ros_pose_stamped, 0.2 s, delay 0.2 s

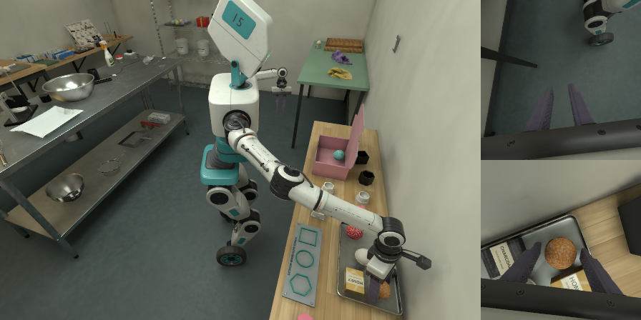R 500 -700 34, 15 -19 -97, -77 -64 0, 77. L 341 472 29, 0 -21 -98, -100 -1 1, 30. Base. Camera 70 -1004 852, -1 76 -65, 100 -1 -3
right_pose: {position: {x: 0.4996, y: -0.7000, z: 0.0339}, orientation: {x: 0.899, y: -0.421, z: 0.109, w: 0.052}}
right_gripper: {position: 0.0775}
left_pose: {position: {x: 0.3411, y: 0.4720, z: 0.0295}, orientation: {x: 0.705, y: -0.701, z: 0.073, w: 0.076}}
left_gripper: {position: 0.0297}
base: {forward: 0.0000, left: 0.0000, turn_left: 0.000}

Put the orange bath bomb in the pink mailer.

right_pose: {position: {x: 0.5001, y: -0.7005, z: 0.0343}, orientation: {x: 0.899, y: -0.421, z: 0.110, w: 0.052}}
right_gripper: {position: 0.0585}
left_pose: {position: {x: 0.3410, y: 0.4720, z: 0.0298}, orientation: {x: 0.706, y: -0.700, z: 0.072, w: 0.076}}
